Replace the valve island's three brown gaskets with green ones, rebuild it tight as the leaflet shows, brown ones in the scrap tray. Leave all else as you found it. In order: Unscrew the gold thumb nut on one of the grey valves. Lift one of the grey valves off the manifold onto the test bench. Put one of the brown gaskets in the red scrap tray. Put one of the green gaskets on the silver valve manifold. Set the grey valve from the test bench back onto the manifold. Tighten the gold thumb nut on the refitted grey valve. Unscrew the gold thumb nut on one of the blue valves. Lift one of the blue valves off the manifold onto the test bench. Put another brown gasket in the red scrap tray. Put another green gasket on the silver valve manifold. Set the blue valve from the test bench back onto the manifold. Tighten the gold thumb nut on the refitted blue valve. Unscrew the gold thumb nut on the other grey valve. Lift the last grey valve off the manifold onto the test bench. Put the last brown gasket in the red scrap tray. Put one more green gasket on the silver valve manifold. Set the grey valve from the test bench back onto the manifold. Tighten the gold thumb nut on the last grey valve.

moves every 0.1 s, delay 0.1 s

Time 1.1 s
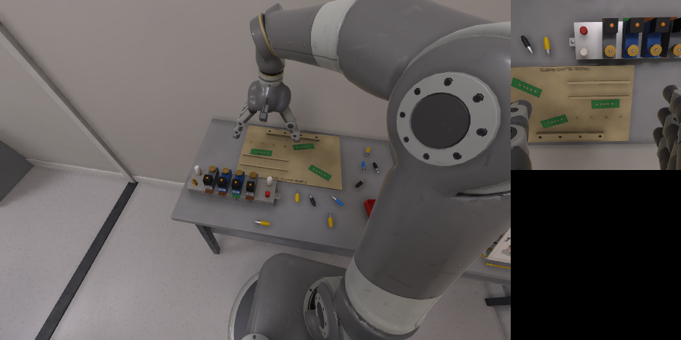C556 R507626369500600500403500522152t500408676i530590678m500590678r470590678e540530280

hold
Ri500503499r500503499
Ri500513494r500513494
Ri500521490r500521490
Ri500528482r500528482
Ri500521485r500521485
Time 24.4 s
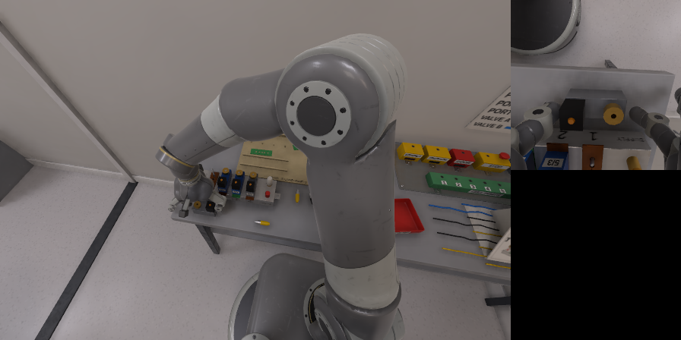C556 R454672328500600500401500516087t500444676i530605672m500554678r470605672e521538293

R502456508500502500500i500513490r500513490
R502469511499511500500
R502484512499521499500i500504497r500504497
R502492514499530499500
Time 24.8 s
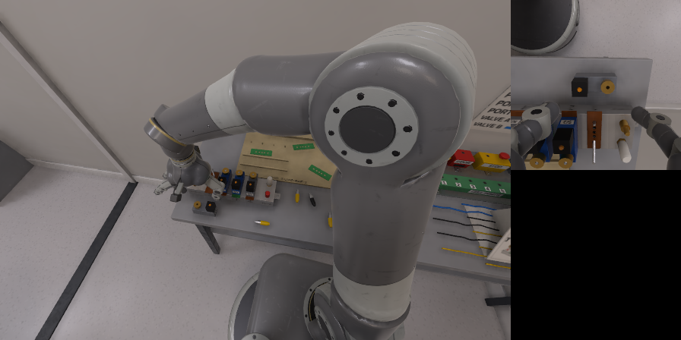C556 R454654331499600501403499523090t500443676i530623658m500555678r470623658e526533286

R503495515500535500500i500501499r500501499
R504497516500536500500
R504499518500536500500
R504501519500536500500
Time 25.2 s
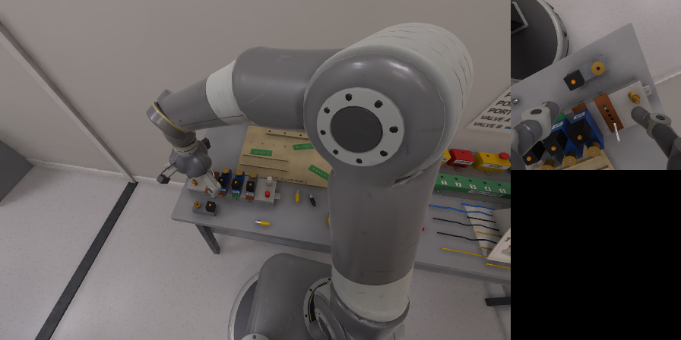C556 R455651338500600500426500568090t500443676i530624657m500555678r470624657e525534287

R504501519500536500500
R504501520500535500500
R503502520501534500500
R503502517501530500500
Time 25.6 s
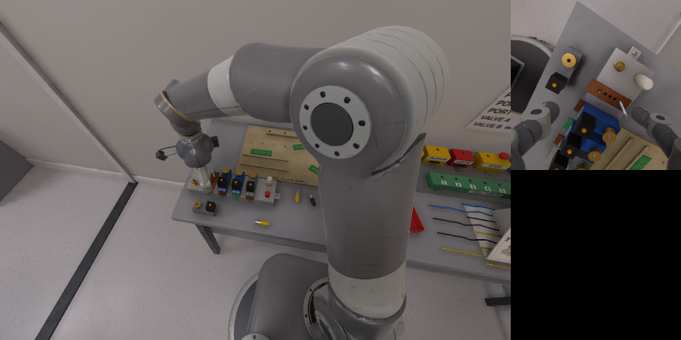C556 R457652346500600499474501596090t500443676i530625657m500555678r470625657e522536289

R503501513500525500500
R502500509500517500500
R501500506500510500500
R501500502
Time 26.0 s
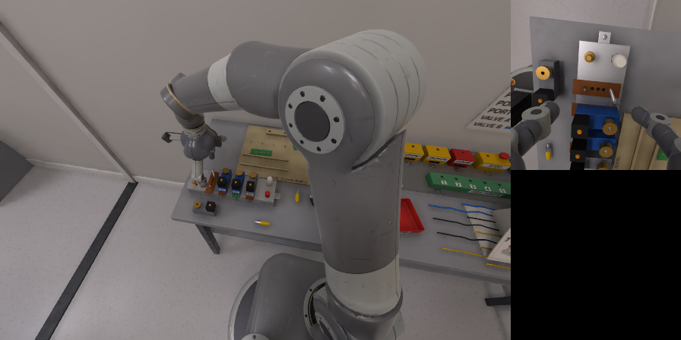C556 R458652352500600500513500599090t500443676i530625657m500555678r470625657e520537291

hold
R501500501501500500500
R500500500
hold
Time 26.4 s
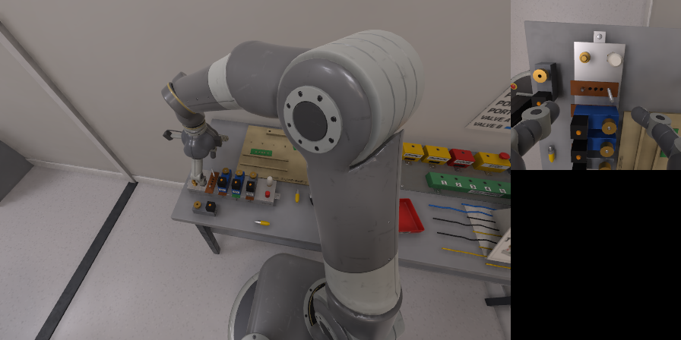C556 R458653353500600500516500599090t500443676i530625657m500555678r470625657e520538292

hold
hold
R500503500t500505500m500495500
R500509500
R500518500t500505500m500495500
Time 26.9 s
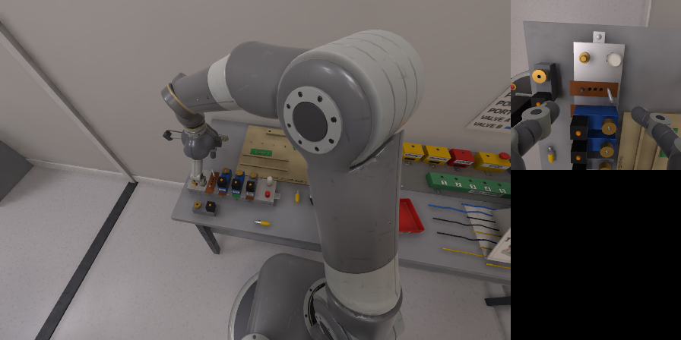C556 R458653353500600500516500599089t500443676i530625657m500555678r470625657e520538292

R500524500t500505500m500495500
R501528500t500502500i500499501r500499501
R501526500t500507500i500495504m500489499r500495504
R500520500t500502500i500499500m500497500r500499500
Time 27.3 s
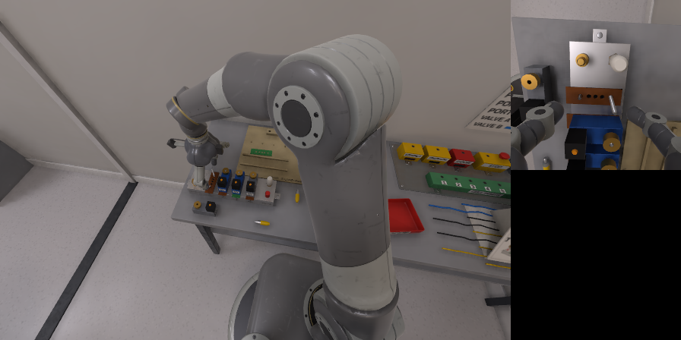C556 R458663353500600500516500599077t500448676i530625657m500549678r470625657e517540295

R500513500t500509500i500496503m500489499r500496503
R500508499t500499500i500503497m500504500r500503497
R500505499i500503498r500503498
R500503500
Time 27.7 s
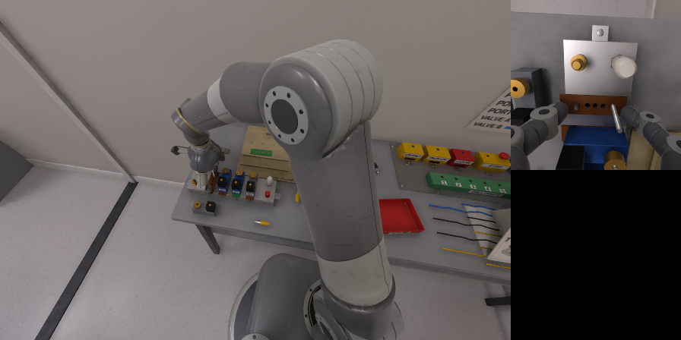C556 R458670353500600500516500599064t500454676i530621659m500541677r470621659e515542298

R500503500t500498500
hold
hold
hold
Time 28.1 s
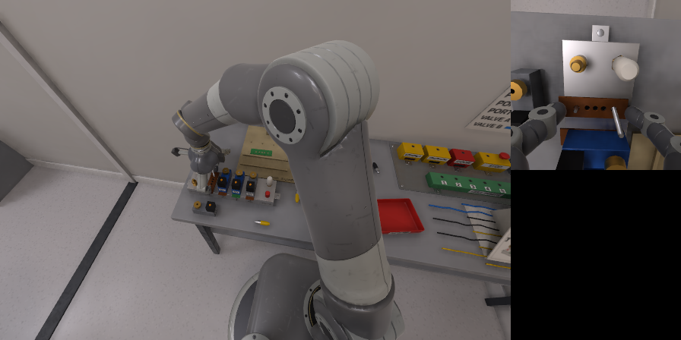C556 R458671353500600500516500599073t500451676i530625657m500547678r470625657e515543299

R500500500t500508500m500492500
Rt500502500m500497500
Rt500505500i500496503m500492500r500496503
Rt500509499i500493506m500487498r500493506
Rt500511499i500493506m500484498r500493506
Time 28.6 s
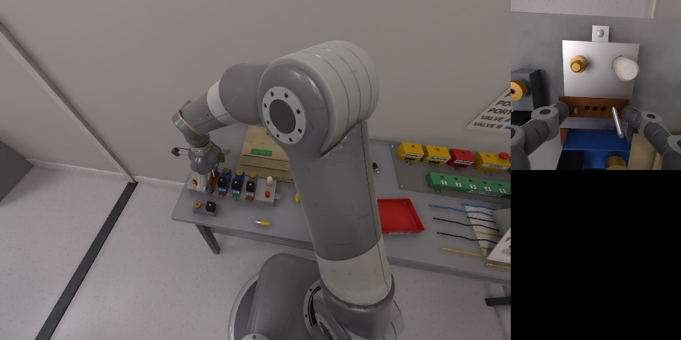C556 R458671353500600500516500599064t500454676i530623659m500542678r470623659e515543299

Ri500492506r500492506
Ri500492506r500492506
Rt500510498i500492506r500492506
Ri500492505r500492505
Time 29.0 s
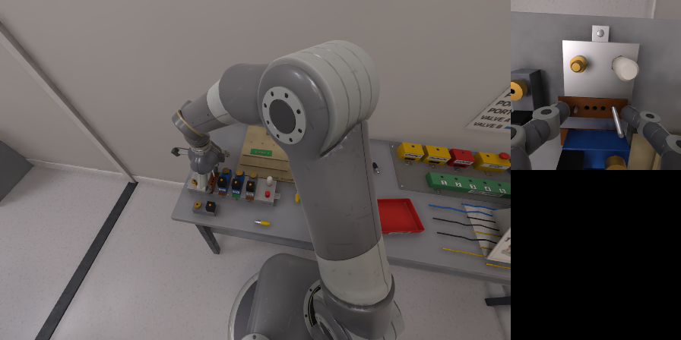C556 R458671353500600500516500599063t500455676i530614666m500542678r470614666e515543299

Ri500492505r500492505
Ri500492505r500492505
Ri500492505r500492505
R500499500i500492504r500492504
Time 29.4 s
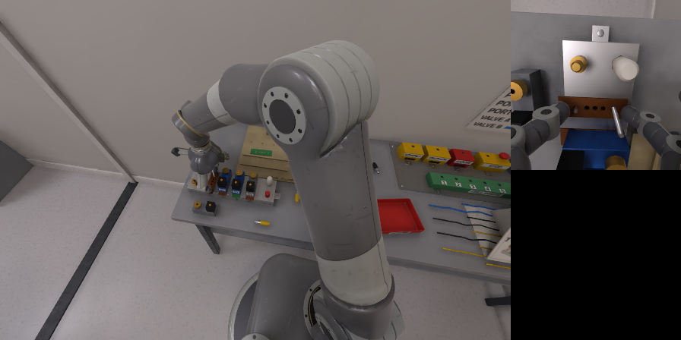C556 R458671353500600500516500599063t500455676i530605672m500542678r470605672e515543299

R500495500
R500489500
R500480500i500497501r500497501
R500472500
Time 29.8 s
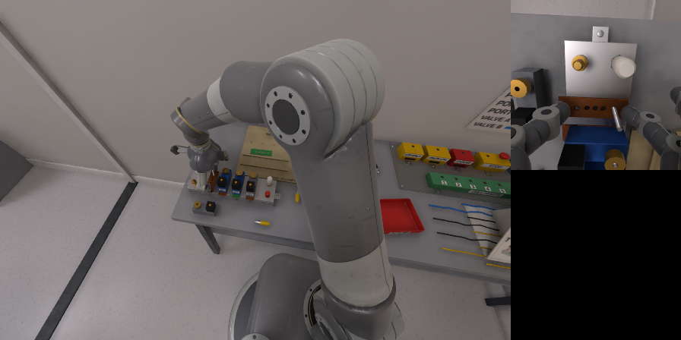C556 R458668353500600500516500599063t500455676i530597675m500542678r470597675e516542298

R501462500
R503454500
R513459501500503500500
R524469502500506499500
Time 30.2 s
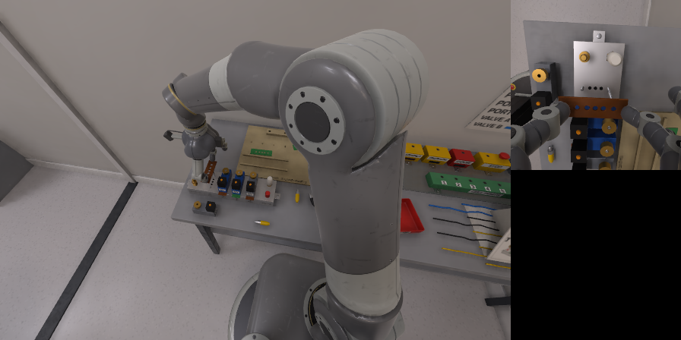C556 R459650353500600501517499599063t500456676i530595676m500542678r470595676e520537291

R541482502500510499500
R553493502500514499500
R561498502501516499500
R564499502501516499500
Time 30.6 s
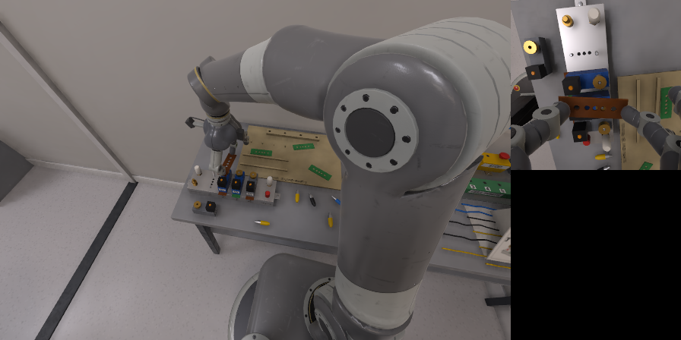C556 R478644355501600502534498594063t500456676i530595676m500542678r470595676e528532282

R564500501501516499500
R564500500501516499500
R563501498501514498500
R563502495500513498500
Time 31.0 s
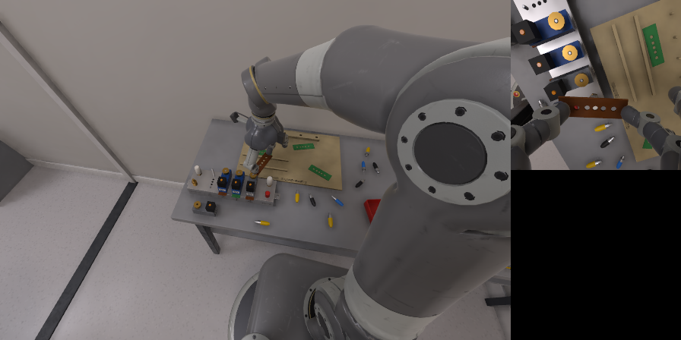C556 R507644355502600503556496583063t500456676i530595676m500542678r470595676e537528273

R563503492500513499500
R563503490501513499500
R563504487501512498500
R562504486500513498500
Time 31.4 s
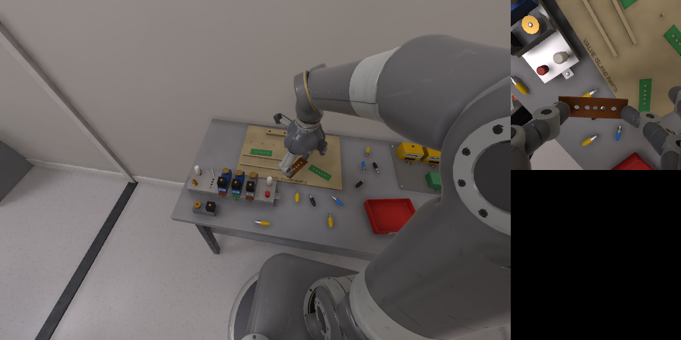C556 R535645352503600504571495570063t500456676i530595676m500542678r470595676e543526265

R562505485500516498500
R562505484501518497500
R561505483501518497500
R560506482500518498500
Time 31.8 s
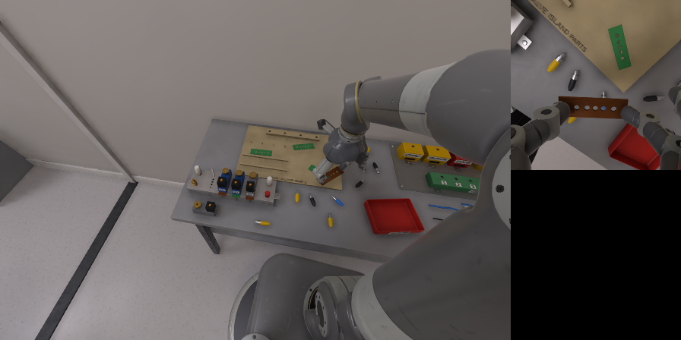C556 R563647345506600504586493550063t500456676i530595676m500542678r470595676e546526260

R560506482500518498500
R561506482500518497500
R560506481500517497500
R558506481500515498500
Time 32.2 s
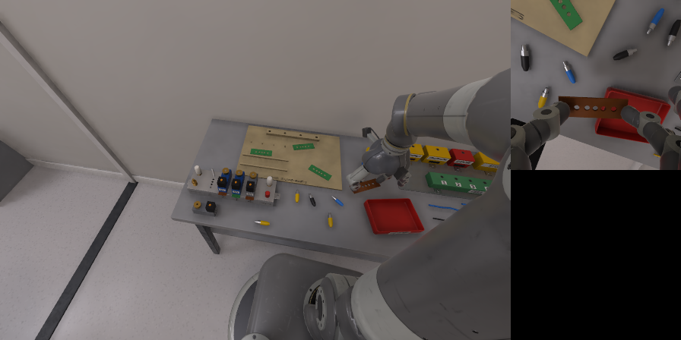C556 R590650338509600502596491525063t500456676i530595676m500542678r470595676e549526261

R551506482500513498500
R542505485500511498500
R528503490500507498500
R517502495500504498500
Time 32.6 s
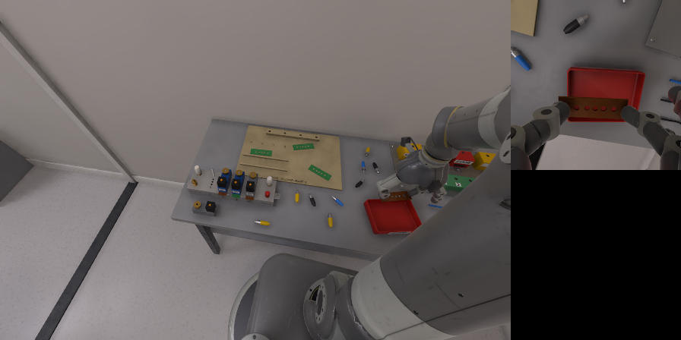C556 R611652330511599500599489506063t500456676i530595676m500542678r470595676e553527267

R507501498
hold
hold
R501505496
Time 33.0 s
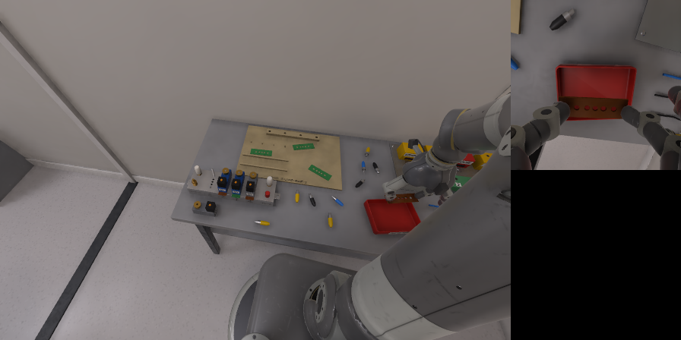C556 R614653329512599500599488504063t500456676i530595676m500542678r470595676e554527268

R503511491
R507520484
R509527479
R508530480500499500500
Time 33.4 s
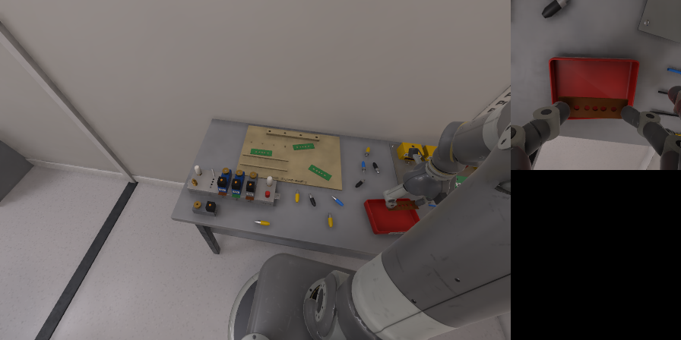C556 R616659324512599500599488504063t500456676i530595676m500542678r470595676e555527269

R507528485
R505527491
R504526496
R503521499
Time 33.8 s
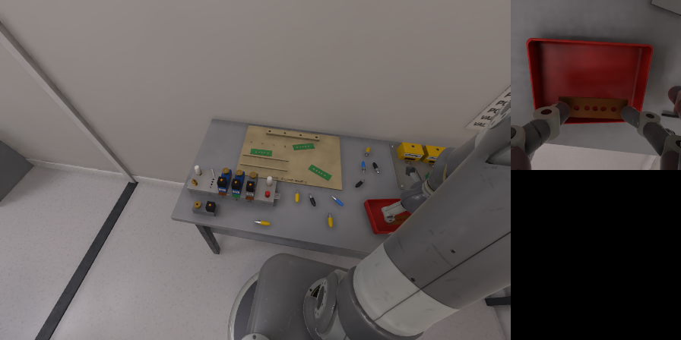C556 R619672319512599500599488505063t500456676i530595676m500542678r470595676e559530276

R502515500
R500507500
R500502500
hold
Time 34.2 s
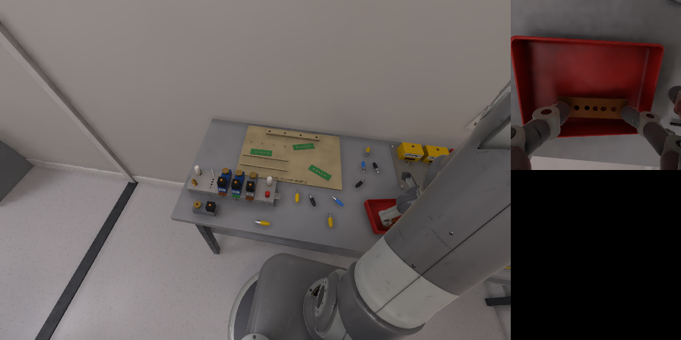C556 R620678319512599500599488505063t500456676i530595676m500542678r470595676e562532282

hold
Rt500508499i500502499m500487498r500502499
Rt500503500i500514493m500494499r500514493
Rt500497500i500517491m500502500r500521488
R500498500t500495500i500521487m500505500r500517490
R499493500t500494500i500516489m500507500r500516489
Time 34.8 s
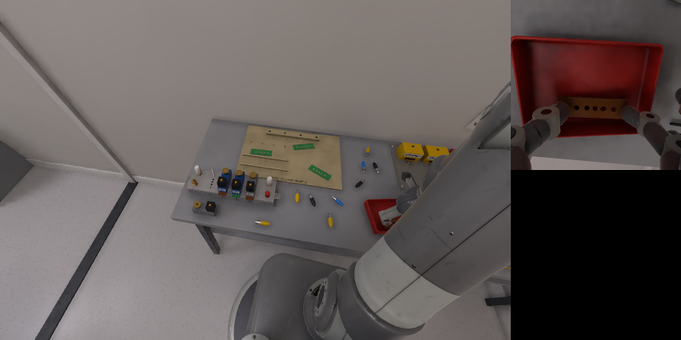C556 R620678319512599500599488505064t500455676i530606671m500542678r470607670e562532282

R498486500t500496500i500513490m500505500r500512490
R497473499
R495462501
R488456505i500502498
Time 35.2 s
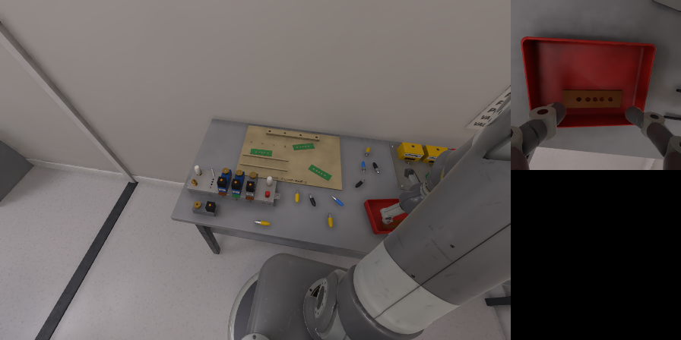C556 R619671318512599500599488505074t500451676i530623659m500548678r470623658e559529276

R481457510
R469467520500501501500
R458480529500502502500i500503497
R451491535499502502500
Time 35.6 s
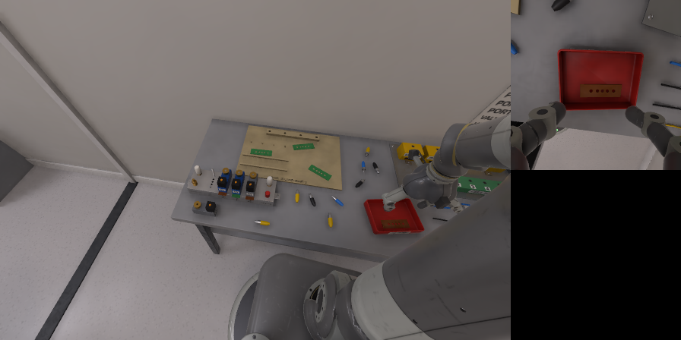C556 R610653323512599501599488504074t500450676i530622659m500548678r470625657e552526261

R448498537499502503500
R447500538500503503500
R447501538
R447500538500502502500
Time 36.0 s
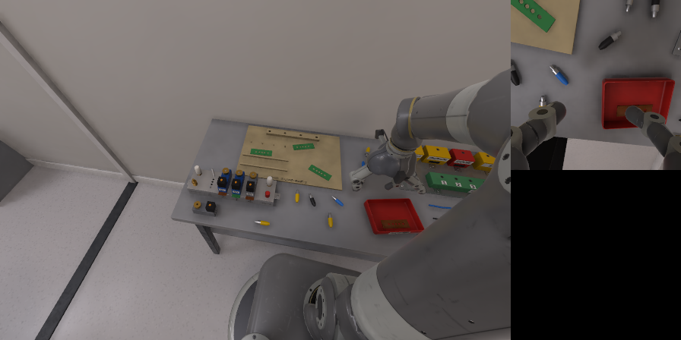C556 R588651338509600500600491500074t500450676i530622659m500548678r470625657e549526264

R447500537500502503500
R448500537501502503500
R448500537501502503500
R448500537501502503500
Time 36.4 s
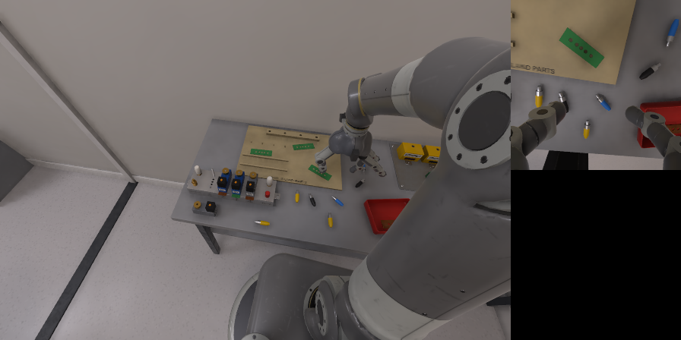C556 R564651355507600499600493497074t500450676i530622659m500548678r470625657e546528274

R447501538501502502500
R448501537501502502500
R448500537501502502500
R448500538501502502500
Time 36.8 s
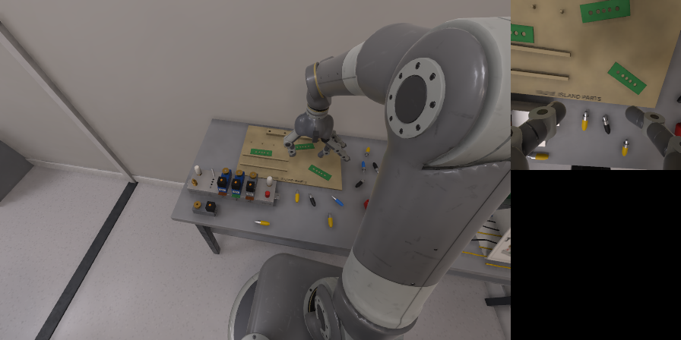C556 R540651371505600499600495493074t500450676i530622659m500548678r470625657e541532286

R448501538501502503500
R450505536501502503500
R454511533501502502500
R465521526501502502500
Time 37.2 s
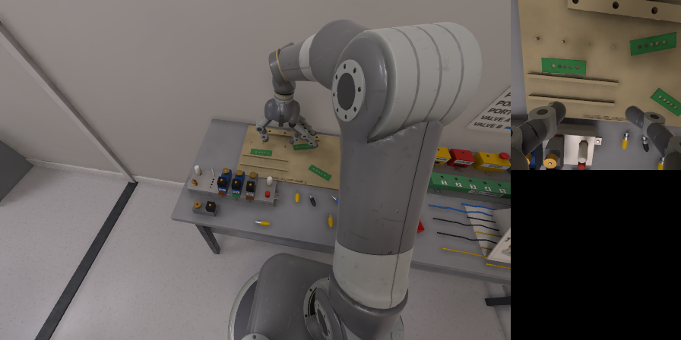C556 R516652387502600499599498489074t500450676i530622659m500548678r470625657e533539301

R477527517
R490523509
R497516503
R501508500
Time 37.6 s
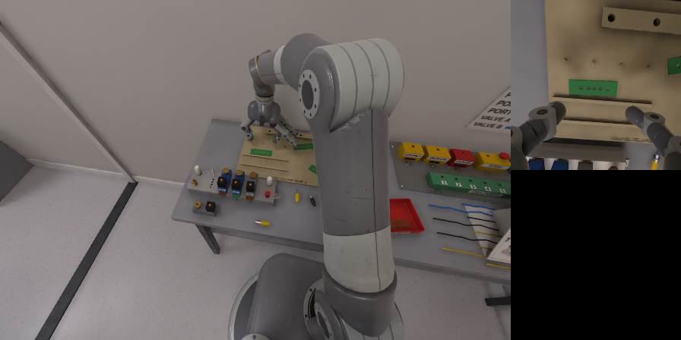C556 R504662395500600499599500488074t500450676i530622659m500548678r470625657e527548311

R501502500
R501500500
hold
hold
hold
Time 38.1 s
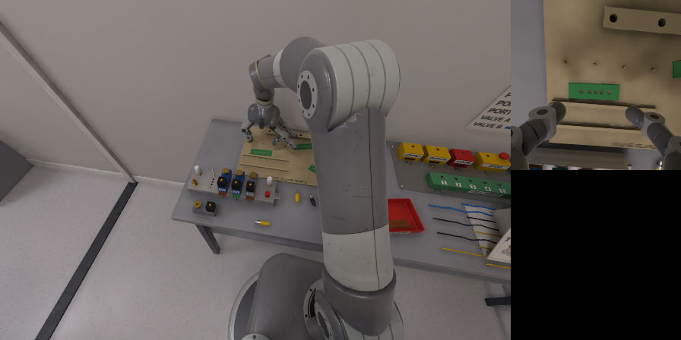C556 R504664395500600500599500488074t500450676i530622659m500548678r470625657e527548311

R500506500
R500514500
R500521500
R500524500
